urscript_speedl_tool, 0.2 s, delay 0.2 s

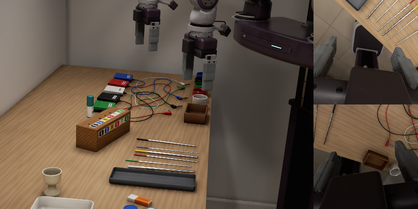R -15 369 1729, 0 100 0, -44 0 90, 94. L 131 383 1360, 0 100 0, -44 0 90, 94. Camera 1467, 2 32 95, 100 -6 0

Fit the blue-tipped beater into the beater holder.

speedl(in_tool([0.019, -0.044, 0.069, 0.00, -0.01, 0.13]), a=5) # right
rq_move(71) # right
speedl(in_tool([0.000, 0.000, 0.000, 0.00, 0.00, 0.00]), a=5) # left
rq_move(0) # left
